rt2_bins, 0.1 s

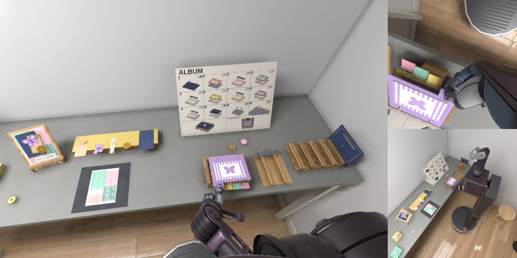R 315 -158 928, 84 -49 -25, -23 10 -97, 0, tips 13 36 103, 20 43 105, 5 44 105, -9 36 47, -18 35 43. Base. Camera 120 -20 1576, 57 -14 -81, -24 -97 0

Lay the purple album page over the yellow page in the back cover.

0 128 128 127 128 128 128 255 128 128 128 128 128 128 128 128 128 128 128 128 128 128 128 128 128 128
